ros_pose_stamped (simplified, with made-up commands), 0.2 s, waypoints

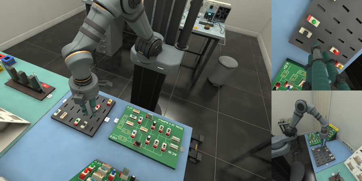R 546 -98 886, -1 0 -100, -21 -98 0, 26. Base. Camera 843 193 1466, -65 -20 -73, -39 92 9
pose: {position: {x: 0.5458, y: -0.0979, z: 0.8856}, orientation: {x: -0.994, y: 0.106, z: 0.003, w: 0.001}}
gripper: {position: 0.0261}
base: {forward: 0.0000, left: 0.0000, turn_left: 0.000}

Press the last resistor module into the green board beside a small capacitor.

pose: {position: {x: 0.5643, y: -0.1568, z: 0.8850}, orientation: {x: -0.995, y: -0.097, z: 0.000, w: 0.002}}
base: {forward: 0.0000, left: -0.0001, turn_left: 0.000}
